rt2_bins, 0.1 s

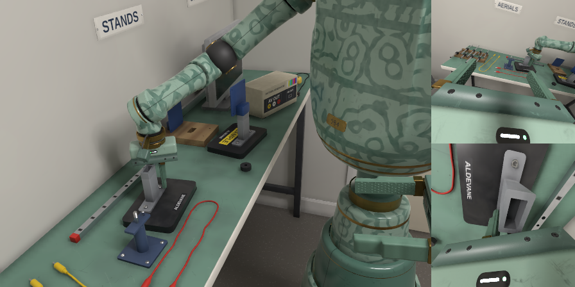R 497 -235 35, 0 0 -100, 97 -24 1, 14. L 343 292 257, 74 -67 -12, -67 -74 -2, 110. Base. Camera 645 570 567, -32 -82 -47, -92 39 -7

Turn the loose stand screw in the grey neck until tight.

0 128 128 128 128 128 141 198 128 128 128 128 128 128 0 128 128 128
